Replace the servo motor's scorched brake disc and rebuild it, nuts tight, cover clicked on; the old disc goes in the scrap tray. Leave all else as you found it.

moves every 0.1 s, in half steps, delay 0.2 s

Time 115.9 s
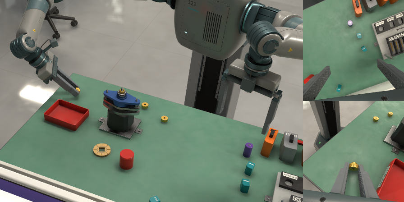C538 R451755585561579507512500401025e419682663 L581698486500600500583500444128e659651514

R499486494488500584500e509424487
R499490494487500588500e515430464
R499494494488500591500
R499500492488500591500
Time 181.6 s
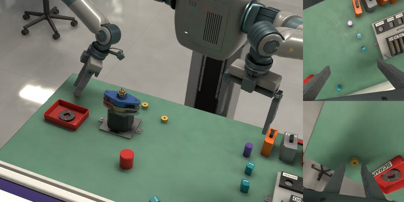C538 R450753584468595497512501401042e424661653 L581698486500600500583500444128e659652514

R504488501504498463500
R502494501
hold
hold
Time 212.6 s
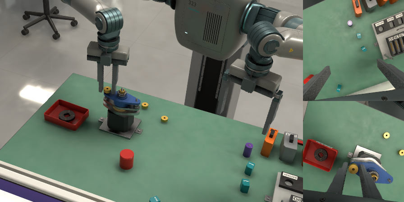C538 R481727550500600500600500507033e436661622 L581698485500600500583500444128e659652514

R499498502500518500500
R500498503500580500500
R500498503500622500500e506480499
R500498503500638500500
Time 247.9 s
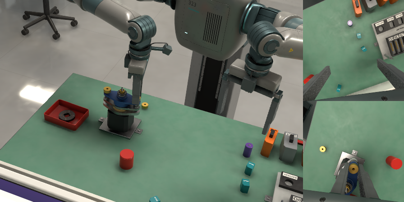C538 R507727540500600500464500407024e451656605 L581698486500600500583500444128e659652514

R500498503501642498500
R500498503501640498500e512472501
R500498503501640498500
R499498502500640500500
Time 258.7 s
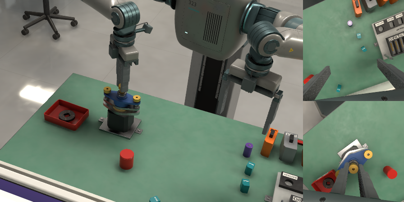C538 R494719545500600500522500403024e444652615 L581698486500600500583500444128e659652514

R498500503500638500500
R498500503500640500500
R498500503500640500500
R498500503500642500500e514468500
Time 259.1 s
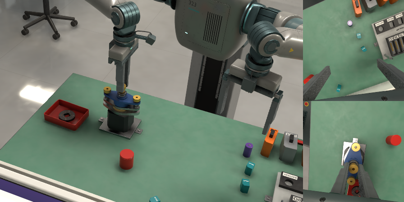C538 R494719545500600500444500417024e445648615 L581698486500600500583500444128e659652514

R498500503500642500500
R499500504500644500500
R499500504500646500500e520462502
R499500504500646500500
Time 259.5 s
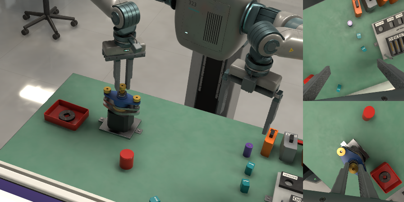C538 R494719545500600500401500488024e448642616 L581698486500600500583500444128e659651514

R499500504500648500500
R499500504500648500500
R499500504500648500500e529458501
R499500504500648500500
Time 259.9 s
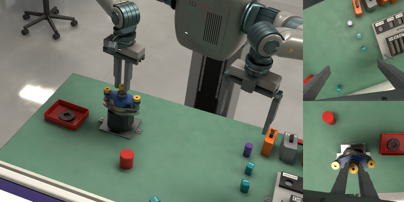C538 R494719545500600500428500570024e451634617 L581698485500600500583500444128e659652514

R499500504500640500500
R499500504500598500500
R499500504500542500510
R500500503500466500508
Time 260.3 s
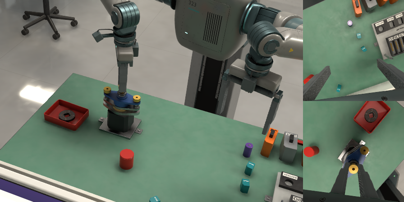C538 R494719545500600500507500600024e456627618 L581698486500600500583500444128e659652514

R499500502500404500500
R499498502500368500500e472544491
R499498502500356500500
R500498503500352500500
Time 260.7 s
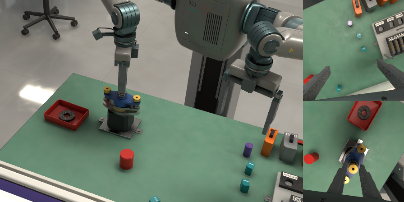C538 R494720545500600500484500599032e454631618 L581698486500600500583500444128e659652514

R500498503500352500500
R500498503500352500500e479546492
R500498503500352500500
R498498503500354500500
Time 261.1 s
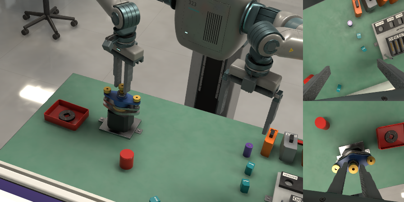C538 R494720545500600500413499550032e449639616 L581698486500600500583500444128e659651514

R499498504500358500500e485538494
R498500503500360500500
R500498503500360500500
R500500503501358498500e491536491
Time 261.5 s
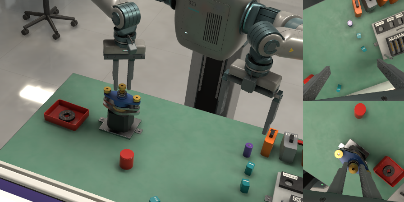C538 R494719545499600500406499465032e446645616 L581698485500600500583500444128e659651514

R500498503501358498500
R499500502500358500500
R499498502500360500500
R499500504500360500500e494532491
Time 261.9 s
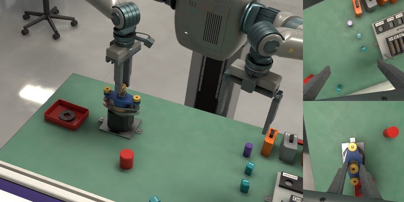C538 R494719545500600500466500406032e445651615 L581698485500600500583500444128e659652514

R500498503500360500500
R500498503500360500500
R500498503500360500500e499524492
R498500503500360500500
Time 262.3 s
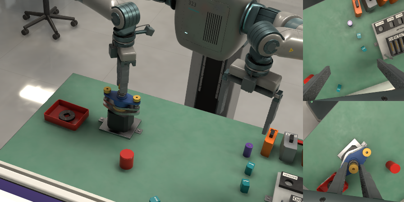C538 R494719545500600500548500412032e443656614 L581698486500600500583500444128e659652514

R498498503500358500500
R499500504500358500500
R500498503500358500500e500520493
R500498503500374500500
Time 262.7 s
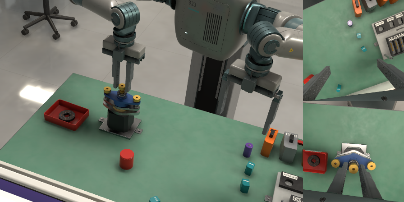C538 R494720545500600500598500479032e443661613 L581698486500600500583500444128e659652514

R500498503499416502500
R500498503499474502468
R499498502500546500500e504484501
R499498502500600500500
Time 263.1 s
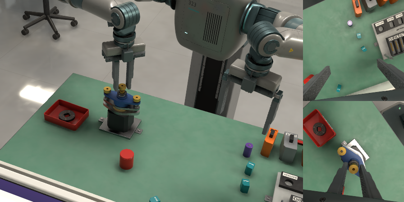C538 R494720545500600500590500544032e443662612 L581698485500600500583500444128e659652514

R499498502500630500500e504472505
R499498502500640500500
R499498502500640500500e505474503
R498498503500640500500
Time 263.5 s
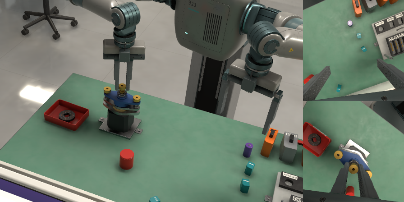C538 R494720545500600500599500489024e443658613 L581698486500600500583500444128e659652514

R498498503500640500500
R498498503500642500500e507472505
R498498503499642502500
R498498503499642502500
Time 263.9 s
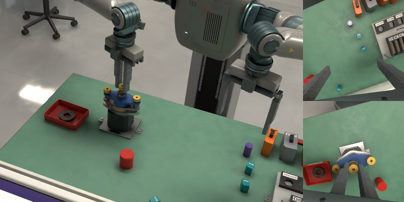C538 R494720545500600500557500418024e444653614 L581698485500600500583500444128e659652514

R498498503499640502500
R498498503500640500500e512470504
R498498503500642500500
R498498503500642500500
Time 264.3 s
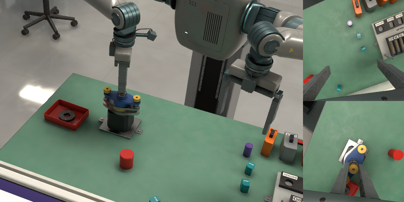C538 R494720545500600500476500403024e445648615 L581698485500600500583500444128e659652514

R498498503500642500500e516466501
R498498503500644500500
R498498503500646500500
R498498503500648500500
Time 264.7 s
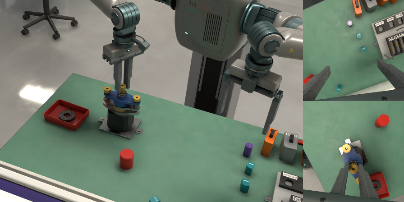C538 R494720545500600500411500455024e448641616 L581698486500600500583500444128e659652514

R499498504500648500500e526458501
R499498504500648500500
R499498504500648500500
R499498504500648500500
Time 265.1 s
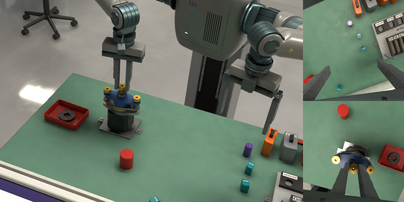C538 R494720545500600500409500542024e452634618 L581698486500600500583500444128e659652514

R499498504500648500500e537454496
R499498504500648500500
R499498504500622500500
R499498504500574500500
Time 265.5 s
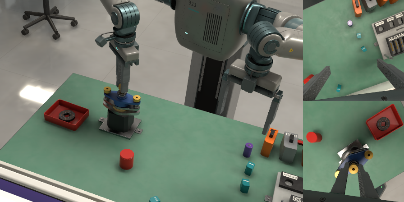C538 R494720545500600500476500597024e457626618 L581698485500600500583500444128e659651514

hold
hold
hold
hold
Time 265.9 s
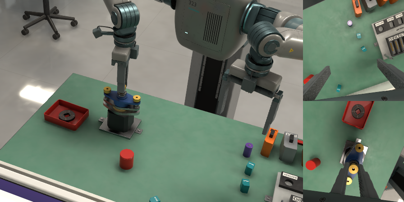C538 R494720545500600500520500598024e460623618 L581698485500600500583500444128e659652514

R499498504500450500510
R499498504500400500508
R499498504500364500500e467550492
R499498502500354500500
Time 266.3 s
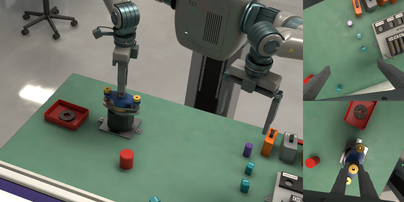C538 R494720545500600500495500600032e457625618 L581698485500600500583500444128e659651514

R499498502500352500500
R500498500500352500500
R499498502500352500500e475546490
R499498502500352500500
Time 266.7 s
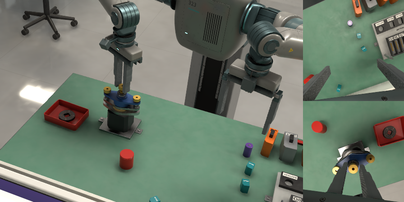C538 R494720545500600500419500559032e452634617 L581698485500600500583500444128e659652514

R500498503500352500500
R500500503500354500500
R498500503500356500500e485540494
R498498503500358500500
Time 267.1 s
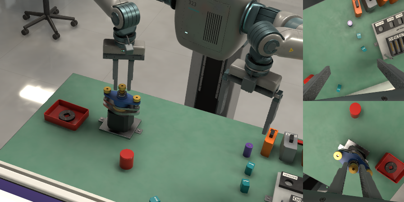C538 R494720545500600500404500473032e448641616 L581698486500600500583500444128e659651514

R499498504500358500500
R500498503500358500500e489536492
R500500503500358500500
R500500503500360500500
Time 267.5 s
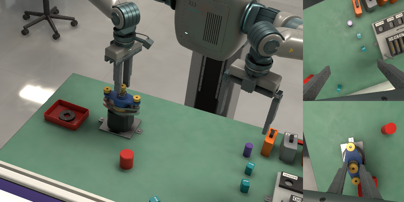C538 R494720545500600500458500409032e446648615 L581698486500600500583500444128e659652514

R500500503500360500500e493532493
R500498503500360500500
R498496503500358500500
R499498504500358500500
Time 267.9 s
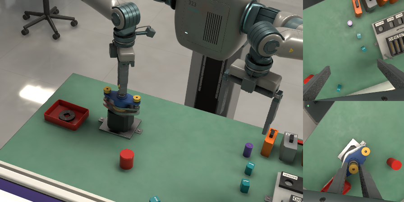C538 R494720545500600500540500409032e444653614 L581698485500600500583500444128e659652514

R498498503500360500500e499524492
R500500503500360500500
R500498503500360500500
R500498503500358500500
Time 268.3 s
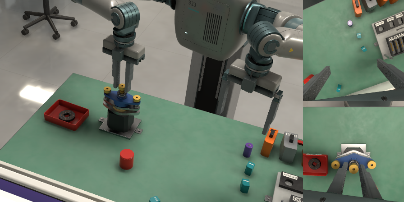C538 R494720545500600500596500471032e443657614 L581698485500600500583500444128e659652514

R498500503499376502500
R499498502499420502500
R500498503500482500468e502498497
R500498503500552500500
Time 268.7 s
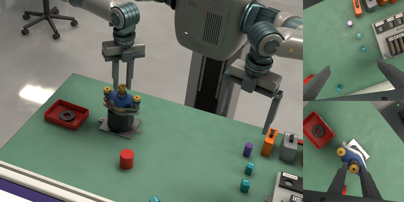C538 R494720545500600500590500543032e443662613 L581698485500600500583500444128e659652514

R499498502500604500500
R499498502500632500500
R499498502500640500500e505476503
R499498502500640500500
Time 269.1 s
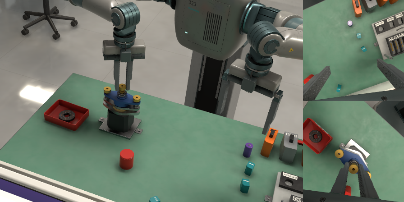C538 R494720545500600500600500498025e443659613 L581698486500600500583500444128e659651514

R499498502500640500500
R498498503500642500500
R498498503500642500500e507472505
R498498503500642500500
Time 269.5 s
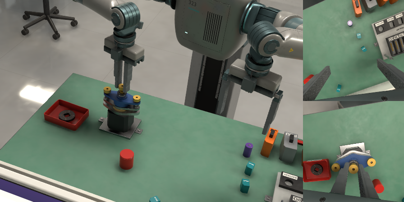C538 R494720545500600500564500423025e444655614 L581698486500600500583500444128e659652514

R498498503500640500500
R498498503500640500500
R498498503500640500500e512468504
R498498503500642500500
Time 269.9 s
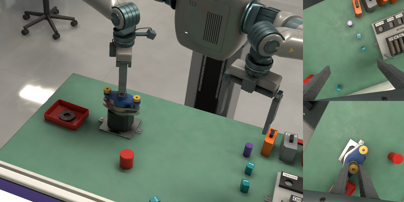C538 R494720545500600500484500401025e445650615 L581698485500600500583500444128e659651514

R498498503500642500500
R498498503502642501500
R498498503502644501500e519464501
R498498503502646501500
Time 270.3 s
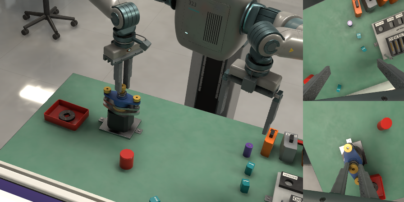C538 R494720545500600500415500448025e447644616 L581698486500600500583500444128e659652514

R499498504500648500500
R499498504500648500500e523458502
R499500504500648500500
R499500504500648500500
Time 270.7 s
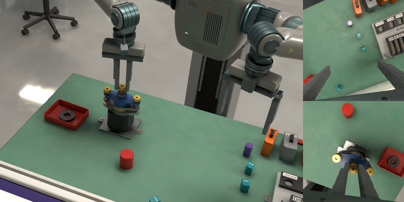C538 R494720545500600500406500533025e450637617 L581698485500600500583500444128e659652514

R499500504500648500500
R499500504500648500500e537454499
R499500504500648500500
R499498504500618500500
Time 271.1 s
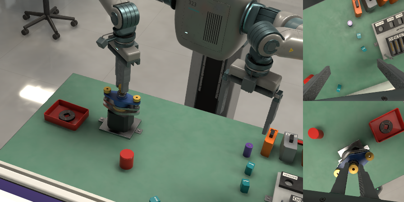C538 R494720545500600500467500595025e455629618 L581698486500600500583500444128e659652514

R499498504502568501510
R499498504502496501508
R500498503500426500500
R499498502500380500500
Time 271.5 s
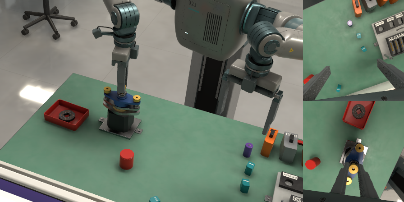C538 R494720545500600500515500599033e459624618 L581698485500600500583500444128e659652514

R499500502500358500500
R498500503500354500500e470550491
R500498503500352500500
R500498503500352500500
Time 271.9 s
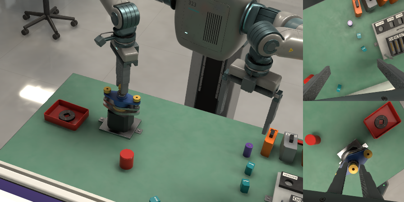C538 R494720545500600500441500581033e453632617 L581698486500600500583500444128e659652514

R500498503500352500500
R498500503500352500500e479544492
R498500503500352500500
R498498503500354500500
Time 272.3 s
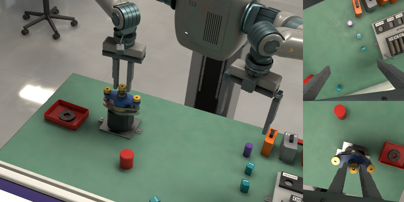C538 R494720545500600500400500504033e449640616 L581698486500600500583500444128e659652514

R500498503500356500500e486540492
R500498503501358498500
R500498503500360500500
R500498503500360500500e491534491
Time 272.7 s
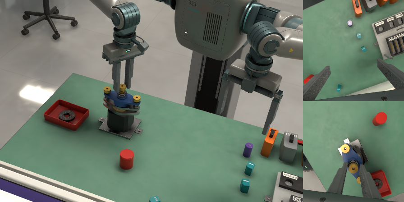C538 R494720545500600500433500426033e446646616 L581698486500600500583500444128e659652514

R500500503500360500500
R500498503500358500500
R500500503500358500500e496528492
R498498503500360500500
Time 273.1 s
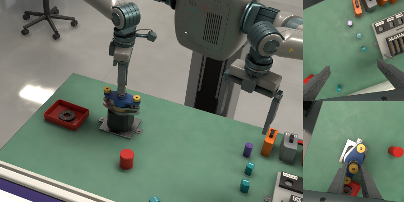C538 R494720545500600500512500401033e444652615 L581698486500600500583500444128e659652514

R498500503500360500500
R499498504500360500500
R499498502500360500500
R500498503502358501500e500524490
